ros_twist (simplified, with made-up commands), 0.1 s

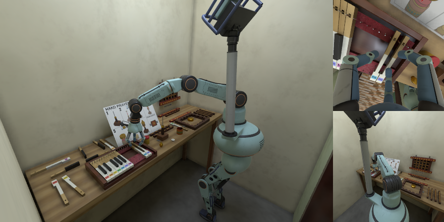R 360 584 82, 5 3 -100, -6 -100 -3, 50, tips 0 -33 146, 28 16 146, -28 17 146. Base. Camera -365 1116 649, 61 -70 -37, -75 -66 1

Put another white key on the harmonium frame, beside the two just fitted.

twist: {linear: {x: 0.021, y: -0.064, z: 0.085}, angular: {x: 0.31, y: -0.11, z: 0.26}}
gripper: {position: 0.050}
thumb: {thumb_x: 0.000, thumb_y: 0.000, thumb_z: 0.000}
index: {index_x: 0.000, index_y: 0.000, index_z: 0.000}
middle: {middle_x: 0.000, middle_y: 0.000, middle_z: 0.000}
cmd_vel: {linear: {x: 0.000, y: 0.000}, angular: {z: 0.00}}
